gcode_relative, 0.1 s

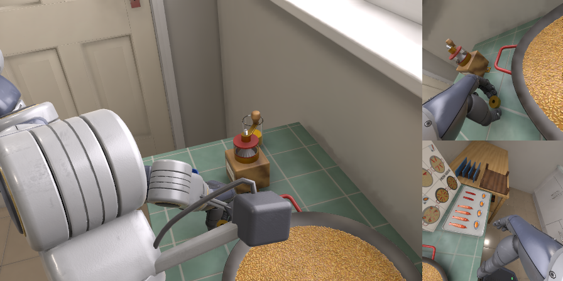R 459 -257 279, 25 18 -95, -2 -98 -19, 96, tips 15 -12 123, 21 106 124, 4 106 125, -13 107 122, -28 104 102. L 468 195 17, 0 0 -100, -55 -83 0, 32, tips 15 -23 124, 24 -71 125, 6 -70 125, -10 -40 66, -21 -39 60. Base. Camera 481 -351 633, -3 81 -58, 100 -3 -8

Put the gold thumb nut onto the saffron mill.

T2 G91 G1 X0.0 Y0.0 Z0.0 A0.0 B0.0 C0.0 S23.3
T2 M100 (thumb) 0.1 -2.5 0.0
T2 M100 (index) 0.0 2.9 0.0
T2 M100 (middle) 0.0 3.0 0.0
T2 M100 (little) -0.2 0.0 -1.2
